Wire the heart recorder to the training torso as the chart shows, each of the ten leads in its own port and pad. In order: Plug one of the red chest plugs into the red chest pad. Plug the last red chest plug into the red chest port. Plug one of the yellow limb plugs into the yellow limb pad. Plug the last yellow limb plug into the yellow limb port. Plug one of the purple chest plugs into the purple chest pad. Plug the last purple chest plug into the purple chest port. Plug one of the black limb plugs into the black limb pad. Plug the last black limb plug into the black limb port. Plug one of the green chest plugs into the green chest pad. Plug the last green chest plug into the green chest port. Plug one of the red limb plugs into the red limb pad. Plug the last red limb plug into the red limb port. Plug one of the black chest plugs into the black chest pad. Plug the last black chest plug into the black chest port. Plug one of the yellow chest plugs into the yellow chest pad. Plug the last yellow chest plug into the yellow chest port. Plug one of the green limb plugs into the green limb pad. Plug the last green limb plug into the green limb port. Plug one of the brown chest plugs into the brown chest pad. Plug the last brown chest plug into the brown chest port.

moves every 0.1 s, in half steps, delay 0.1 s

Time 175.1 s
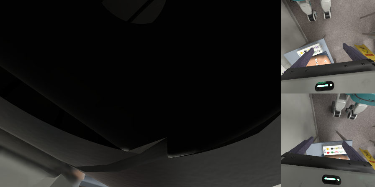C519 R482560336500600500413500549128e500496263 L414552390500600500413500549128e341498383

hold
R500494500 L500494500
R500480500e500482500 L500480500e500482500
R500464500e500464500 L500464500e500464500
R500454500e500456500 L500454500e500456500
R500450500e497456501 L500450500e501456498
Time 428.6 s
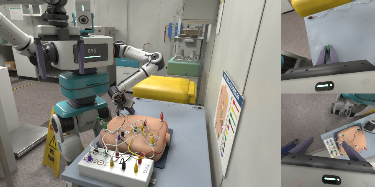C519 R429544415500600500573500569128e354480420 L489632525535571562587500451013e523543509

L503486499499500502500
L504458497496498503500
L502428492491496504500e523436524
L500408484485490508500
L500400475480488512500
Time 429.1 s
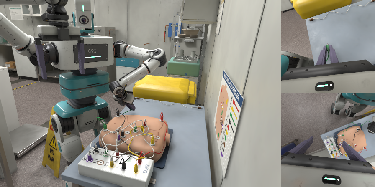C519 R429544415500600500573500569128e354481420 L489623524532574559588500452013e526535512

L502400462478488511500
L502408449476486510500
L502416433476486510500
L505426419476486510500
L504436407475486509500e498464517
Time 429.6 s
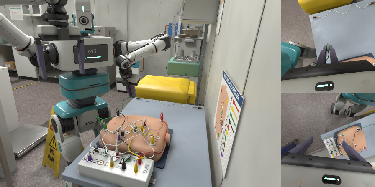C519 R429544415500600500573500569128e354481420 L490598512518588544593500464013e532516529

L505450398473486508500e495472504
L505464389473486508500e494482494
L505474385471486507500
L505482385469488506500
L505492385469488506500
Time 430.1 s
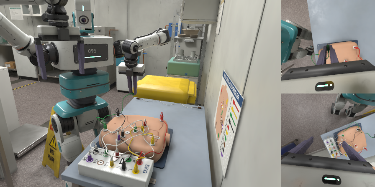C519 R429544415500600500573500569128e354480420 L491585486506597525597500476013e530510529

L505498380469486506500
L506500378469486504500e489510469
L505502380469486504500e486506467
L505502380469486504500
L505502380468484501500
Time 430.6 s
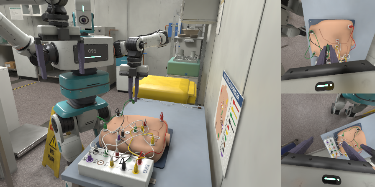C519 R429544415500600500573500569128e354480420 L493583451499600495599500489013e527512521

L505502380468484501500
L505500380468486501500
L505500380469486499500e476516460
L504502382467486498500e473514458
L503510384468486496500e470518459
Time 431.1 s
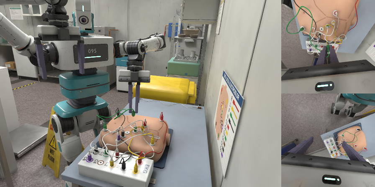C519 R429544415500600500573500569128e354480420 L495583418501594467600500503013e522517510

L503518388470486497500e466524454
L504542407471486496500
L504578438469486495500
L502598467471488496500
L500600484475490496500
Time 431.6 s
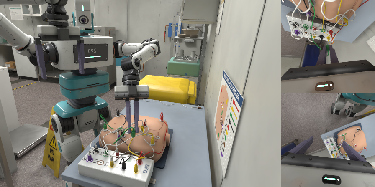C519 R429544415500600500573500569128e354480420 L496593392510582443599499517013e515525500

L497590494480492496500
L494572499486494497500e496552498
L494548503494496499500e495530497
L488522509
L485506515500500500500
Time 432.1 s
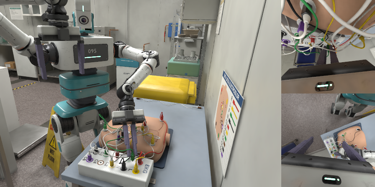C519 R429544415500600500573500569128e354480420 L496614389517571432597500524013e514539499

L487502516
L487502516
L489500512
L491500509
hold
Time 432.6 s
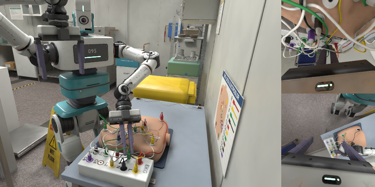C519 R429544415500600500573500569128e354480420 L492615393517571431597500524013e515540500

hold
hold
L494500503
L488500509
L487502516
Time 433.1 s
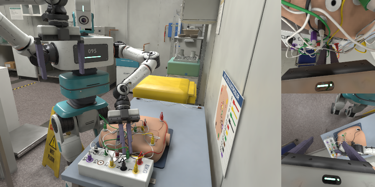C519 R429544415500600500573500569128e354480420 L490615394517571432597500524013e515540500

L489502521
L490500527
L492500532e515490515
L492500532
L489498524
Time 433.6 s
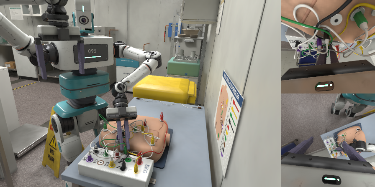C519 R429544415500600500573500569128e354480420 L488615401517571431597500524013e518540503

L492498514
L499500502
L510500485
L521500470
L520498463
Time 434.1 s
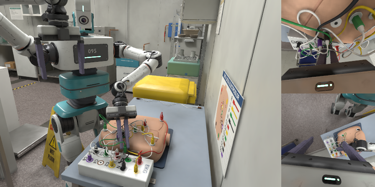C519 R429544415500600500573500569128e354480420 L487614402517571432597500524013e519540504

L514496465
L510498473
L507500483
L504500493
hold
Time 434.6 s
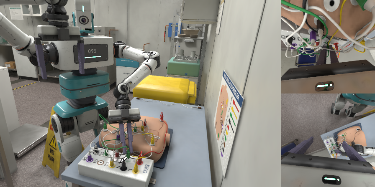C519 R429544415500600500573500569128e354480420 L491614394517571432597500524013e516540501

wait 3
L500502500
L500506500e498498499
L500510500e498500499
L500512500e498504499
L500514500
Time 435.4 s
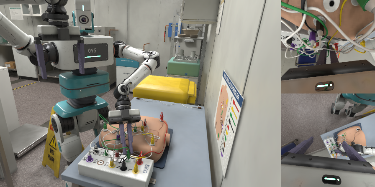C519 R429544415500600500573500569128e354480419 L491615394517571432597500524013e516540501

L502512501
hold
hold
L504518502504500500500
L504524505506498501500
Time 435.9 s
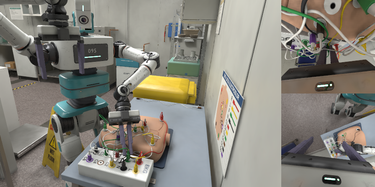C519 R429544415500600500573500569128e354480420 L491616394517570431597500524013e516541501

L505530507506498501500
L505538507508498502500
hold
L505530507
L503516504504500500500
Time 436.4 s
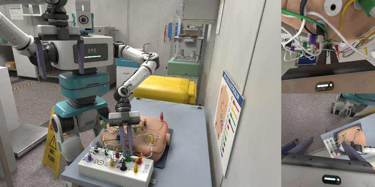C519 R428544415500600500573500569128e354480420 L491617394517571431597500524013e515542501

L500504500501500498500
L500502500
L500500500500500500500
hold
hold
L500490500
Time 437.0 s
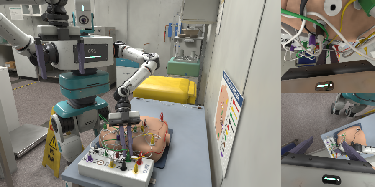C519 R429544415500600500573500569128e354480420 L491617394517571431597500524013e515542501

L500480500
L500468500e503476499
L500460500
L500466500
L500496500
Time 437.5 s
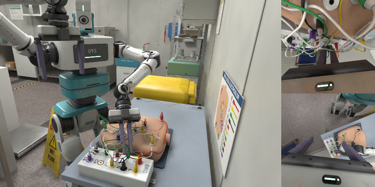C519 R429544415500600500573500569128e354480420 L491612394517571431597500524013e516538501

hold
hold
hold
L503508499
L504516497
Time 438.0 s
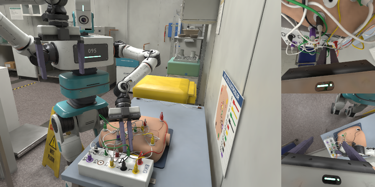C519 R429544415500600500573500569128e354480420 L491612394517571431597500524013e516538501

L501516498
L497512501
L490506506
L483502511
L483500516
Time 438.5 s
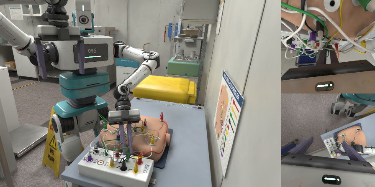C519 R429544415500600500573500569128e354480420 L491615394517571431597500524013e516541501

L482500520
L482500525e504494502
L481500526
L480500525
L478500520
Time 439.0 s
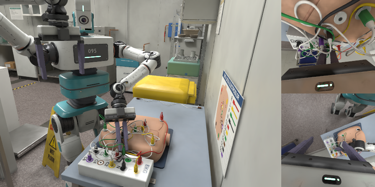C519 R429544415500600500573500569128e354480420 L486615400517570431597500524013e517540502

L485500510
L494500503502500501500
L512498495
L530494487
L537492474
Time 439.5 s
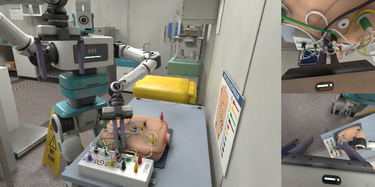C519 R429544415500600500573500569128e354480420 L484615402517571431597500524013e517540502

L532490465
L521492468e491490491
L512496477e491492491
L505498487
hold
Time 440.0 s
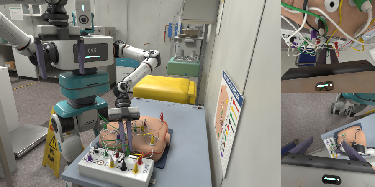C519 R429544415500600500573500569128e354480420 L491613395517571432597500524013e516538501

hold
hold
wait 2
L501502503
hold
hold
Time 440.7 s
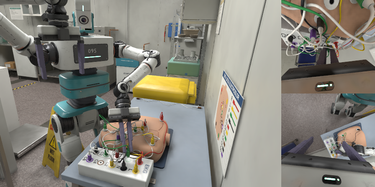C519 R429544415500600500573500569128e354480420 L491613394517571432597500524013e516538501

hold
L499506497
L499512497
L501514498
L503512499
L502512501
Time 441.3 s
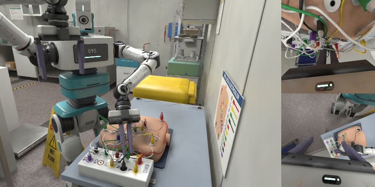C519 R429544415500600500573500569128e354480420 L491615394517571432597500524013e516540501

L501514503
L501514503502500501500
hold
hold
L501518503504500500500
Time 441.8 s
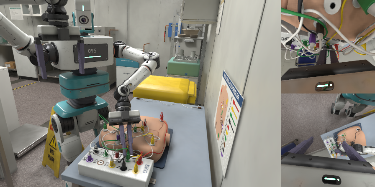C519 R429544415500600500573500569128e354480420 L491616394517570431597500524013e516541501

L502526505506498501500
L503532506506498501500
L504538509509498500500
L504538509
L505532507508500502500
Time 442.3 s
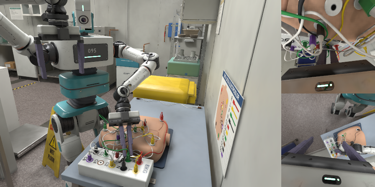C519 R428544415500600500573500569128e354480420 L491617394517570431597500524013e515542500

L503514504504500502500
L500502500502500501500e499492497
L498500499
L500498500501500498500
hold
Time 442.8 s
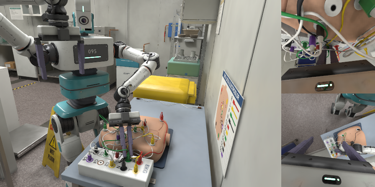C519 R429544415500600500573500569128e354481420 L491618394517571432597500524013e515542500

hold
L500498500500500500511
hold
hold
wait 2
L500502500
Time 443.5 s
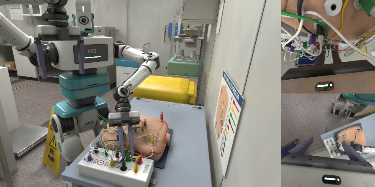C519 R429544415500600500573500569128e354481420 L491617394517571432597500524024e515541500

L499498502
L496476516500502500500
L493450530502504501500
L491426538510512503500
L495416543519520503500e526412532
L514432555523526503500e530418546
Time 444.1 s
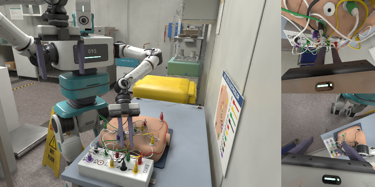C519 R429544415500600500573500569128e354481420 L490607400514573433598500520024e520534505

L536454569524530502500e538442564
L548472576524530502500e537466566
L552482580525530500500e534482564
L554490581525530500500e530492562
L556492582524530497500
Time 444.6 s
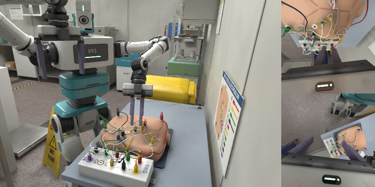C519 R429544415500600500573500569128e354480420 L499595419497586449600499493024e529520520

L558494581525530495500
L558496581525530495500
L558498581524530493500
L558498581523530492500e508492532
L557498580524530490500e505484530
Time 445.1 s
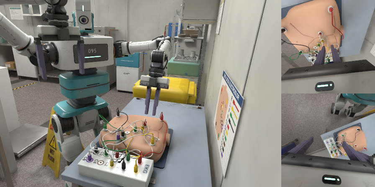C519 R429544415500600500573500569128e354480420 L515593441490595472594500465024e534520534

L557498580523528487500
L559498580521528486500
L558500581521530486500
L559498580519530485500e503490529
L558498579519528485500e501484532
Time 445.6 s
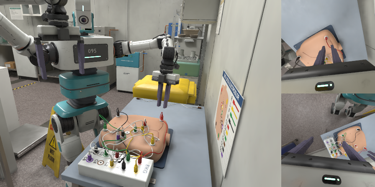C519 R429544415500600500573500569128e354480420 L531593464496600493580500440024e536518543

L557500580518528483500
L557502580517528482500
L559500580517528482500
L557500580515530481500
L557502580513530480500e498500558
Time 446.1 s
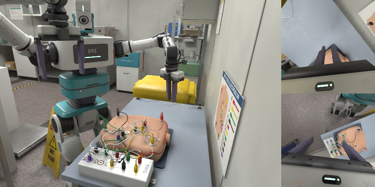C519 R429544415500600500573500569128e354480420 L547593486512599509561500420024e537516554

L557504580514528478500e496500559
L558506579512528477500e494508567
L558506579510528478500e490518574
L558506579510528478500e485524583
L558510579508530477500
